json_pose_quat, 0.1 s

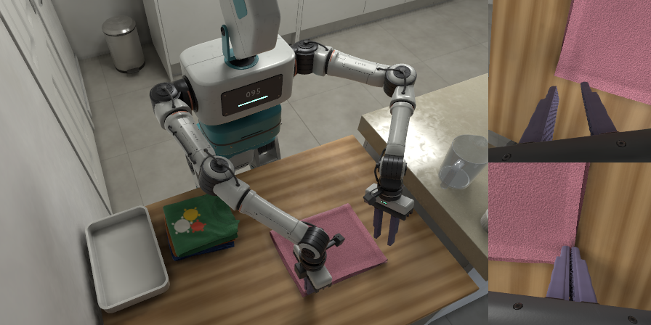R 636 -56 830, 8 3 -100, 100 -5 8, 3. L 611 220 872, 32 -5 -95, -91 -31 -29, 36. Base. Camera 951 -394 1952, -57 26 -78, 43 90 -2
{"right": {"position": [0.636, -0.056, 0.830], "rotation": [0.015, 0.723, 0.690, 0.040], "gripper": 0.003}, "left": {"position": [0.611, 0.220, 0.872], "rotation": [0.074, -0.795, 0.584, -0.147], "gripper": 0.036}, "base": [0.000, 0.000, 0.000]}

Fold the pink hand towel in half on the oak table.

{"right": {"position": [0.638, -0.055, 0.829], "rotation": [0.017, 0.722, 0.690, 0.043], "gripper": 0.000}}
